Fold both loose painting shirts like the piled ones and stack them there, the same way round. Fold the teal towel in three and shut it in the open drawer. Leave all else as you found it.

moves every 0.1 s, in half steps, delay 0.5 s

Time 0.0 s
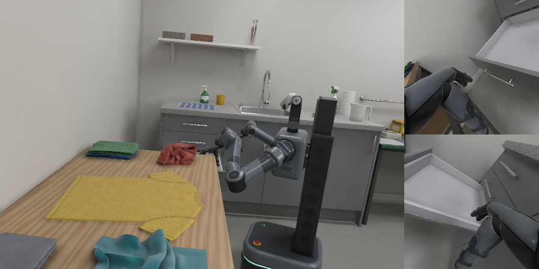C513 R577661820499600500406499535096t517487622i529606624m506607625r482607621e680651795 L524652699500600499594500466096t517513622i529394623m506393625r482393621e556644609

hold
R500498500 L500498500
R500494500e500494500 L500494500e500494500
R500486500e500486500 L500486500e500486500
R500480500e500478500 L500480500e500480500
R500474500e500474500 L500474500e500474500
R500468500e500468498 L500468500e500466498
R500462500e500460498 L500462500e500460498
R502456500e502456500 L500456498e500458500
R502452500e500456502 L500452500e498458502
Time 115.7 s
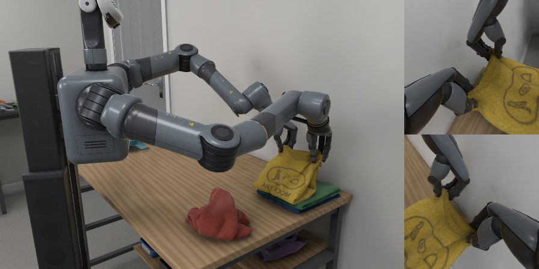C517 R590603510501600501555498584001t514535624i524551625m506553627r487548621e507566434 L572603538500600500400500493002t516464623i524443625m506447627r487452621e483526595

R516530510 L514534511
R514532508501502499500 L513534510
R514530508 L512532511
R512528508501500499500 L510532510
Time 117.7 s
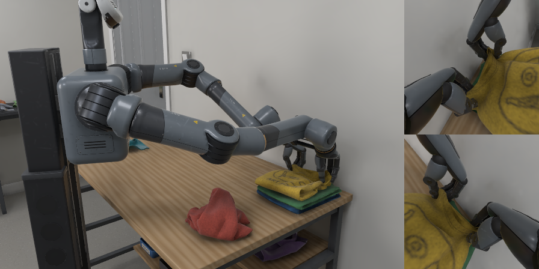C517 R601625518503600504559495581005t515537622i524557626m506559625r486558622e508569454 L583625545500600500400500493007t517463622i525439624m506441626r487443622e488541589

R503498503t500501500i500500501r500499500 L504498498t500495500
R503498503t500514500i500498500m500498500r500496500 Lt500493500m500502499r500505500
R502496504t501527498i499491499m500495499 L504494501t500489499i500504500m500503499
R502486504t502535493i499484497m500492498r500498500 L503482503t501486498i499507499m500505499r500505500
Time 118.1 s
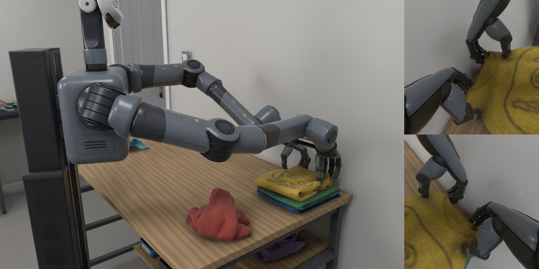C517 R601625519503600504559495581048t517514623i527579624m506578624r485576621e509569456 L584625546500600500400500493048t517486623i526421625m506423625r485423621e488541589

R501474501t502524494m500492498r500497500 L503468503t501491499r500503500
R501466501t500507498i500494499m500494499r501494500 L500460503t500497500i500503500m500503500r500504500
R500464500t499495503i500500501m500497501r501492500 L497458503t499509502i500496501m500497501r500496500
R500464500t499491504i500502501m500498501r501493500 L496458504t499511501i501494501m500495501r499493500
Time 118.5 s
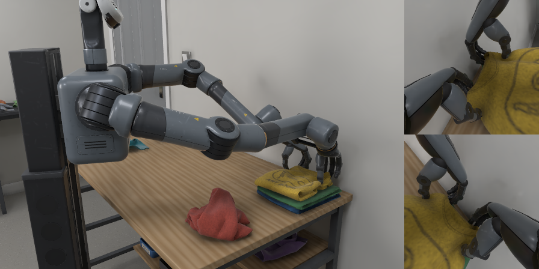C517 R602624519503600504559495581043t517517623i526577625m506576624r485575621e509568458 L585624546500600500400500493044t517483623i526423625m506424624r485425621e489541589

R499464499t499492503i500502501 L492456503e492466509
R496462496r500497500 L482456502
R490460490t499496501i500501501m500499501r500498500 L469456504t500501500
R483458483t500497501i500501501 L456456505
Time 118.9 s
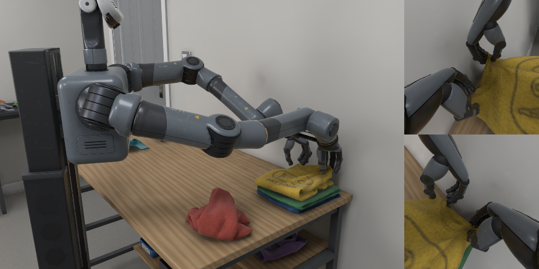C517 R602619520503600504559495581006t519543618i525563622m506567623r485569621e509566457 L585617546500600500400500493029t518474622i526429624m506428624r485430621e488538590

R475460479t500497501r500499500e497498445 L448454505
R470462474r500498500 L444460504
R467464468t500491501i500505500m500505500r499509500 L441466504500502500500
R465468467t500486501i501510500m500511500r499514500 L442472506500508500500
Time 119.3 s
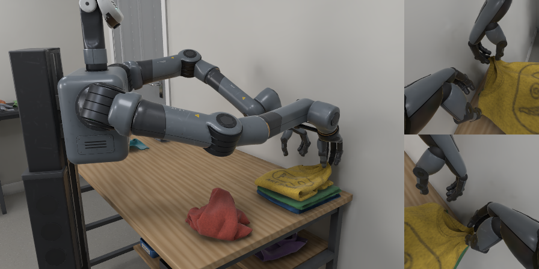C517 R602611519503600504559495581015t517534622i525565624m506566624r486563621e510564454 L582608547500600500400500493044t517484623i526423625m506423625r485423621e486532593

R465470470i501510500m500511500r499514500 L445474505499516501500e461476535
R465474470499496501500 L446478507500522503500e460478533
R468476470497494503500t500497500i500502500m500502500 L446480507501524501500e458480532
R467478468497494503500 L446482507500524500500
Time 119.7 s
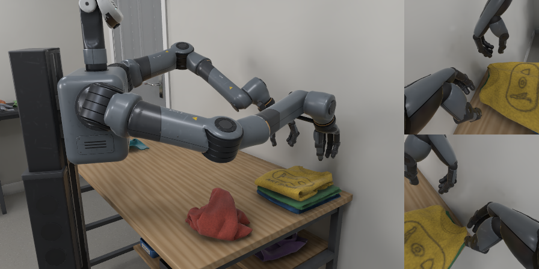C517 R596602514504600504559495581019t517531623i525566625m506566624r486562621e510564443 L571599548501600500400501493044t517484623i526423625m506423625r485422621e479525601

R467480468497494503500 L446482507499522501500
R467480468499494501500 L446484507499522501500
R467482468499494501500 L446484507500522500500
R468484467497496503500 L449488507501522501500
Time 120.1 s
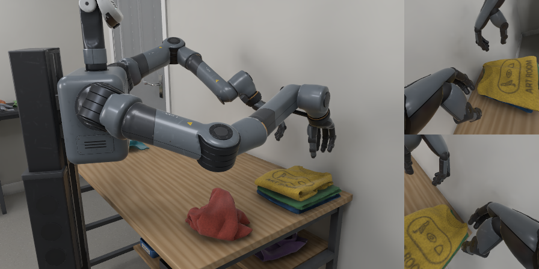C517 R589595507503600504557495582043t517518624i526577625m506577624r485577621e507565431 L559594549501600500400501506044t517484623i526423625m506423625r485422621e470520609

R467488468497496503500 L452490507500520503500
R468490470499496501500 L455492507499518501500
R470494471500496503500 L456494505500516500500
R471492472500496503500 L459496505501516501500
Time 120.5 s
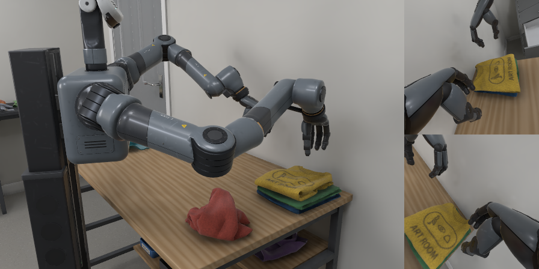C517 R582591500503600502554497584044t517517624i526577625m506577624r485577621e504564423 L547590550501600500403501523044t517484623i526423625m506423625r485422621e460518616

R473496474497496503500 L462496505500516503500e468494511
R475498477497496503500 L466498506499514501500e468492508
R478500479499496501500 L470500505500510500500
R487498488 L483500503500506500500
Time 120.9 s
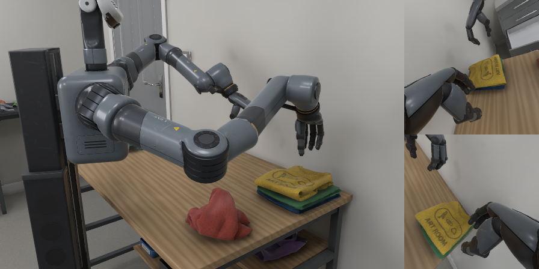C517 R575588493502600501551498586044t517517624i526577625m506577624r485577621e500564415 L536588551501600500407501537044t517484623i526423625m506423625r485422621e451517621

L493500502
hold
hold
hold
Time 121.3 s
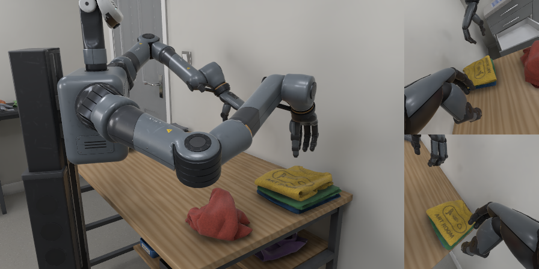C517 R569587488500600500549500587044t517517624i526577625m506577624r485577621e496564409 L528587552500600500412501547044t517484623i526423625m506423625r485422621e443516623

B497500508
B491500522
R499498501 B484499539
R496496504 L494498506 B478499553
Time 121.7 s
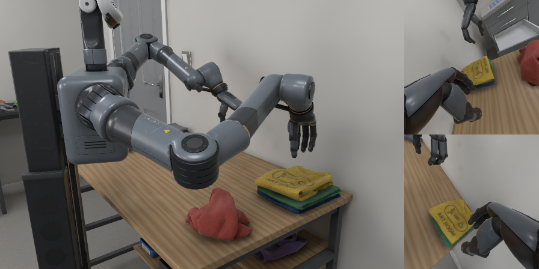C517 R568587487500600500548500588044t517517624i526577625m506577624r485577621e495564407 L527587553500600500413501549044t517484623i526423625m506423625r485422621e441516624

B474499562
R497498503 B472498568
L499498499 B471498571
R500500500 B471498569
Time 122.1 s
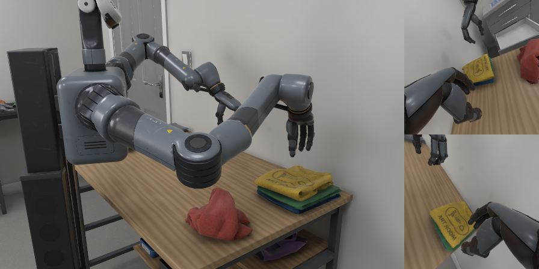C517 R567588492500600500545500589044t517517624i526577625m506577624r485577621e496564409 L523588556500600500411500545044t517484623i526423625m506423625r485422621e436516624

B472498564
B475499557
R500500497 B480499546
B486499532
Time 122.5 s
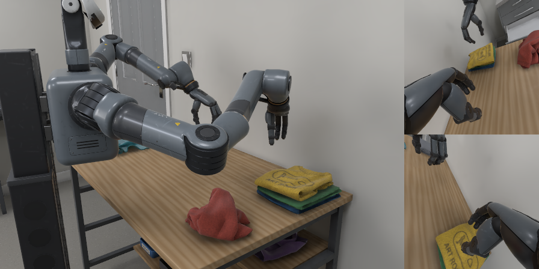C517 R554587521500600500527500596044t517517624i526577625m506577624r485577621e501564424 L498587575500600500404500527044t517484623i526423625m506423625r485422621e403516624

L507502498 B492500517
R507504498 L507502498
R506502497
hold
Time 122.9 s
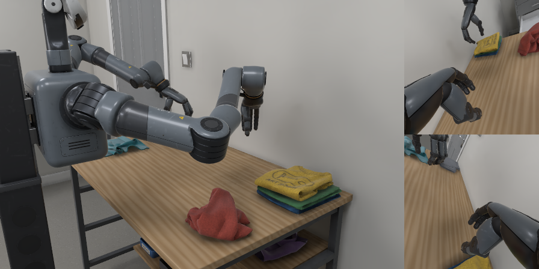C517 R536587544500600500508500600044t517517624i526577625m506577624r485577621e503564441 L471587587501600500400501509044t517484623i526423625m506423625r485422621e367516618

hold
hold
hold
hold
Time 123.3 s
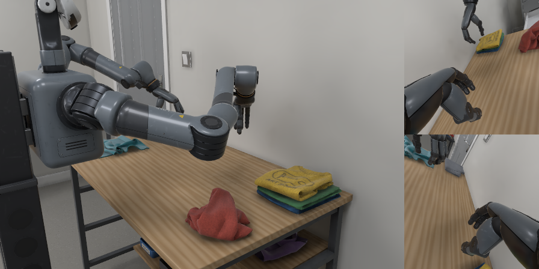C517 R532587549500600500504500600044t517517624i526577625m506577624r485577621e502564445 L465587589501600500400501504044t517484623i526423625m506423625r485422621e356516614

hold
R500496500 L500496500
R500484500e500484500 L500484500e500484500
R500468500e500468500 L500468500e500468500
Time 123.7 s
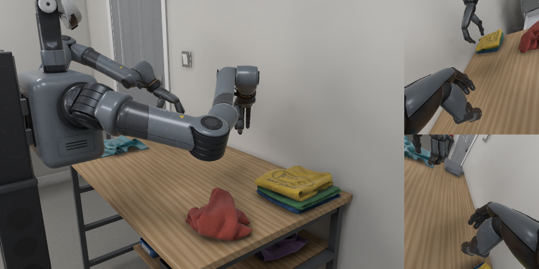C517 R532587549500600500504500600044t517517624i526577625m506577624r485577621e502564445 L465587589500600500400500504044t517484623i526423625m506423625r485422621e357516614

R499456499e500458500 L499456499e500458500
R499448499e501454501 L499446499e497454500
R500448500e501452501 L500448500e499454499
R500456500e500458500 L500458500e500458500
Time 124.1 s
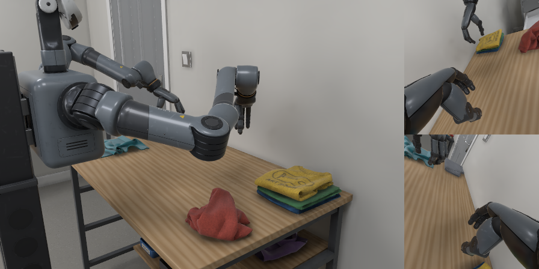C517 R532587549500600500504500600044t517517624i526577625m506577624r485577621e502564445 L465587589500600500400500504044t517484623i526423625m506423625r485422621e357516614

R501458499e499458499 L500458500e500458500
R500456500e500456500 L501454499e500456500
R500458500e500458500 L500458500e500458500
R499464499e499462499 L500464500e501460501
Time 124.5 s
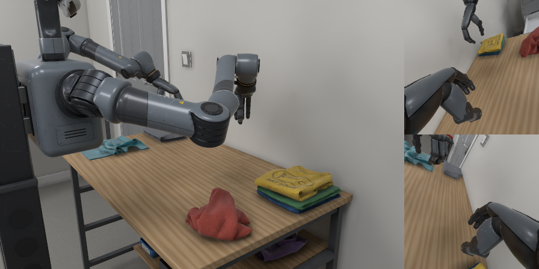C517 R532576549500600500504500600044t517517624i526577625m506577624r485577621e502555445 L465576589500600500400500504044t517484623i526423625m506423625r485422621e356508614

R500472500e497464497 L500472500e504462501
R500486500 L500486500
L500498500
hold
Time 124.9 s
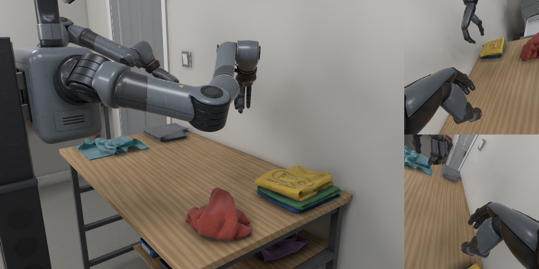C517 R532567549500600500504500600044t517517624i526577625m506577624r485577621e502545445 L465567589500600500400500504044t517484623i526423625m506423625r485422621e356498614

hold
hold
R505500486 L504504482500504497500t500502500i500498500m500498500r500498500
R512500473500498500500 L510508463498506496500t500503500i500497500m500497500r500497500
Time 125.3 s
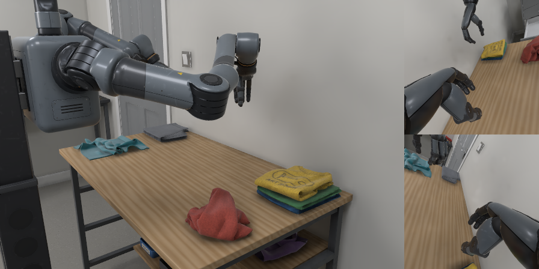C517 R532562549500600500504500600044t517517624i526577625m506577624r485577621e502538445 L465562589500600500400500504044t517484623i526423625m506423625r485422621e357491614

R518500464500496500500 L515512453498508496500
R520500461500494500500 L519514449498510496500r500499500
R520502459500494500500 L519516446498510496500
R519502457500496500500 L519518446500510494500
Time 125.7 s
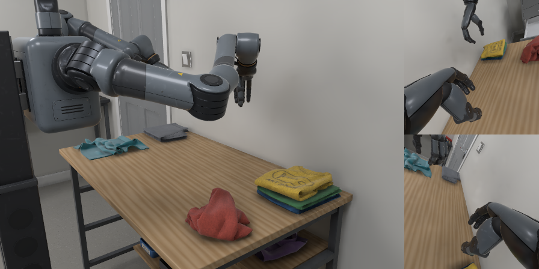C517 R532562549500600500504500600044t517517624i526577625m506577624r485577621e502539445 L466562589501600500400501504044t517484623i526423625m506423625r485422621e357491614

R520504453499496501500 L518522440498512493500
R520504450499494501500 L521526437497512492500e551520505
R520506447500492500500 L523528436497512492500
R520508444500492500500 L523530433498512493500
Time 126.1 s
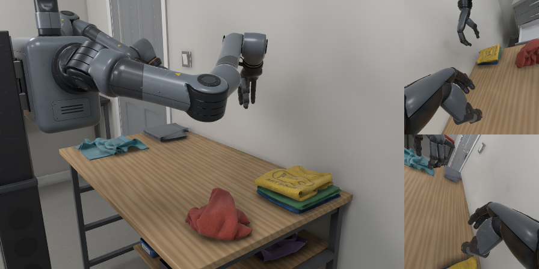C517 R537562541501600500501500600044t517517624i526577625m506577624r485577621e501538440 L469565578503600499401504511049t517486623i527421625m506420625r484420621e362492615

R520508442500494500500 L523534433497514492500
R518510440499494501500 L524536434497514492500
R517510442499494501500 L524538434497514492500
R517510442500494500500 L525540433497514492500
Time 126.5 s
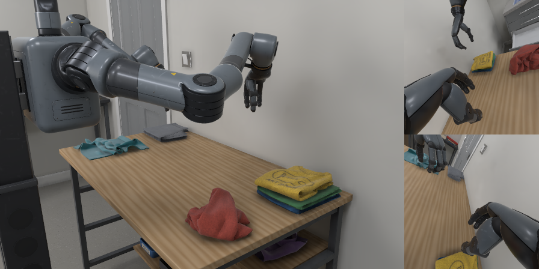C517 R541563530500600500497500600044t517517624i526577625m506577624r485577621e499537434 L474571565508600498402509519050t517486623i527420625m506420625r484420621e372496617

R516512440500492500500 L524542434497514492500e555560486
R516512440499492501500 L524544437497514492500e551558485
R513512443499492501500e495494487 L524544440496512490500e542564482
R511514445500492500500e487490476 L523546441496510490500
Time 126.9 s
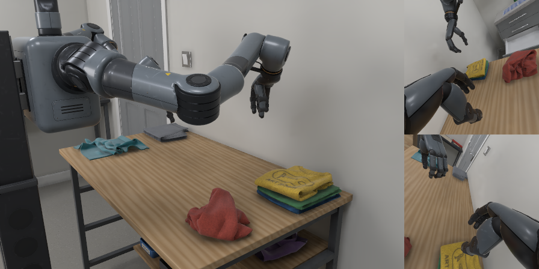C517 R546566517500600500492500600044t517517624i526577625m506577624r485577621e497536427 L480578551513599495405514529050t517486623i527420625m506420625r484420621e385505618

R509518445500492500500e487492476 L521546446496508490500
R509516445500494500500 L520548447496508490500
R503520448500494503500 L519550451496506490500
R503522450499492501500 L519550454494506492500
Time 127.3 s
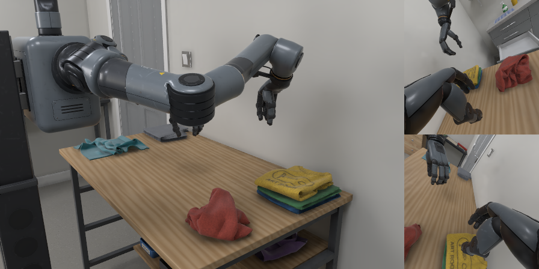C517 R549568504500600500486500599044t517517624i526577625m506577624r485577621e494535421 L486588537518598492410520539050t517486623i527420625m506420625r484420621e397517615

R502522452500492500500 L517548459494506492500
R500522456500494500500 L516548463496504493500
R500522459500494500500 L515546467496504493500
R499520463500494500500 L513542469496504493500
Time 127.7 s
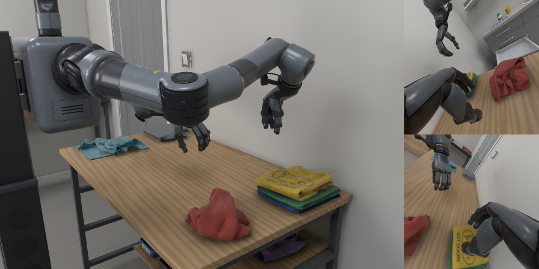C517 R552572492501600500481500598044t517517624i526577625m506577624r485577621e491534416 L491598525524596488414527544050t517486623i527420625m506420625r484420621e405533610

R499518466499496501500 L512538473496504493500
R498514470499496501500 L511534477497504494500
R498508482 L507520487
hold
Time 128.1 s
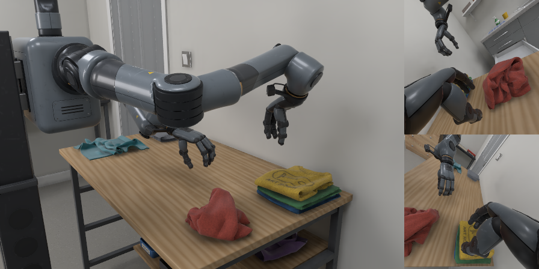C517 R552577482500600500476500597044t517517624i526577625m506577624r485577621e488534412 L495609516528595484417533546050t517486623i527420625m506420625r484420621e407548603

hold
L499500501
hold
hold
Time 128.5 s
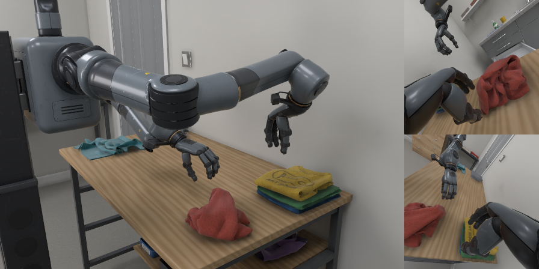C517 R552581475500600500473500596044t517517624i526577625m506577624r485577621e486534410 L498617510532593481420537548050t517486623i527420625m506420625r484420621e406559597

L500506500
L501514501
L503520500
L504522498
L506524497
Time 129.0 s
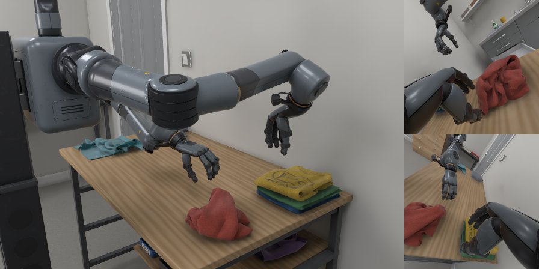C517 R552581475500600500473500596044t517517624i526577625m506577624r485577621e486534410 L498617510532593481420537548050t517486623i527420625m506420625r484420621e406560596

L506526497
L506528497
L508526497e498516482
L508526497e501514482
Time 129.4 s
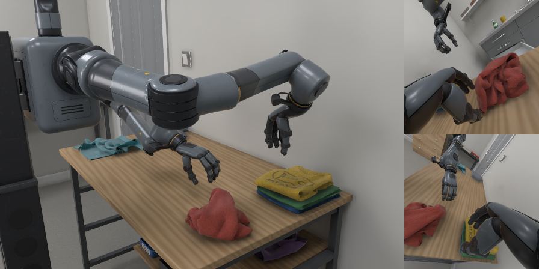C517 R552581475500600500473500596044t517517624i526577625m506577624r485577621e486534410 L498619510532593481420537548050t517486623i527420625m506420625r484420621e406562595

L508524494e500516480
L508522494e500516480
L510520493e501514482
L508518494e502514483
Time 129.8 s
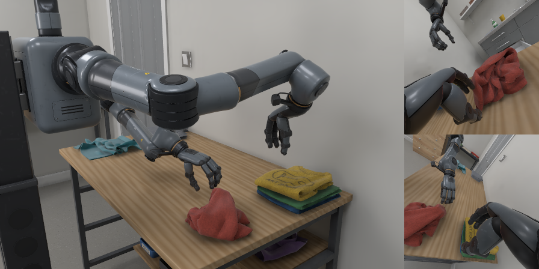C517 R552581475500600500473500596044t517517624i526577625m506577624r485577621e486534410 L500626509532593481420537548050t517486623i527420625m506420625r484420621e405566591

L507514496e500510486
Le500506492
L501502499
hold
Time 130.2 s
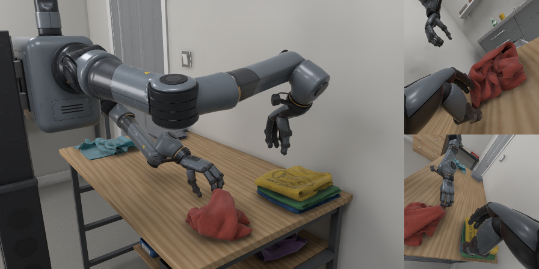C517 R552581475500600500473500596044t517517624i526577625m506577624r485577621e485534410 L502631509532593481420537548050t517486623i527420625m506420625r484420621e405569587

hold
hold
L500500500t500494500i500505500m500505500r500505500
L501502499
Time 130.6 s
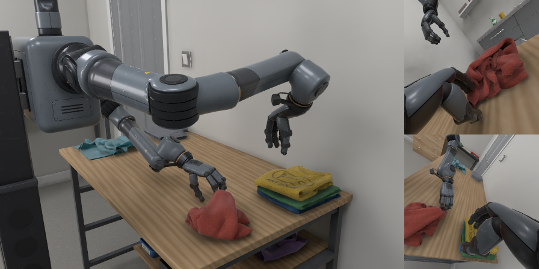C517 R552581475500600500473500596044t517517624i526577625m506577624r485577621e485534410 L503634507532593481420537548050t517486623i527420625m506420625r484420621e406572584

Li500505500m500505500r500505500
L501502499t500496500i499505500m500505500r500505500
L503502500t500496500i499506500m500505500r500505500
L504502498i499506500m500505500r500505500
L503502497t500496500i499506500m500505500r500505500
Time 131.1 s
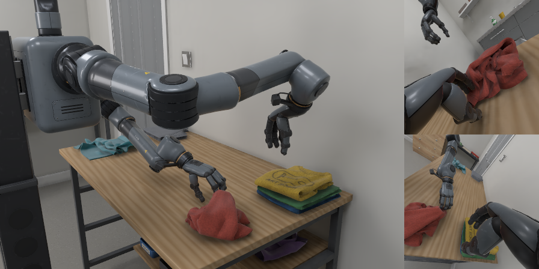C517 R552581475500600500473500596044t517517624i526577625m506577624r485577621e485534410 L504634507532593481420537548048t517485623i526422625m506421625r485421621e406572584

L501502499t500496500i499506500m500505500r500505500
L503504500t500496500i499506500m500505500r500505500
Lt500496500i499506500m500506500r500505500
L501502499t500496500i499506500m500506500r500505500
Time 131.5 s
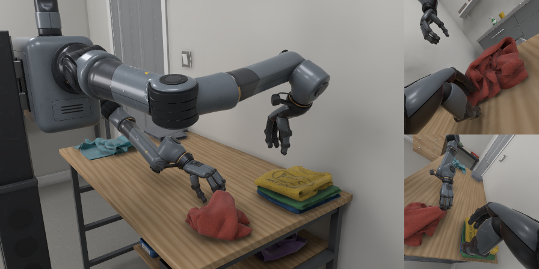C517 R552581475500600500473500596044t517517624i526577625m506577624r485577621e485534410 L504635507532593481420537548033t517479624i526430625m506429625r485429621e406572583

L501502499t500496500i499506500m500506500r500505500
L501504499t500495500i499507500m500506500r500505500
L501502499t500495500i499507500m500506500r500505500
L503502497t500495500i499507499m500506500r500505500
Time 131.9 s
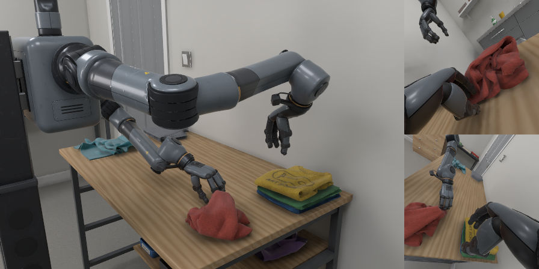C517 R552581475500600500473500596044t517517624i526577625m506577624r485577621e485534410 L505635506532593481420537548021t517474624i525437625m506435625r486435621e406573582

Lt500495500i499507498m500506499r500505500
L501504499t500495500m500506500r500505500
L503504500t500495500m500505500r500505500
Lt500494500r500506500
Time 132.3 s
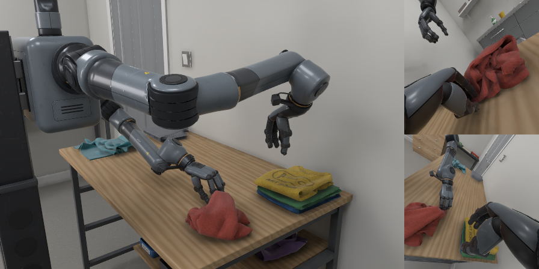C517 R552581475500600500473500596044t517517624i526577625m506577624r485577621e485534410 L505636506532593481420537548010t517470624i524444625m506442625r486440621e406573581

Lt500494500
Lt500492499
Lt500492499i500501500
Lt502480492i499509496m500507496
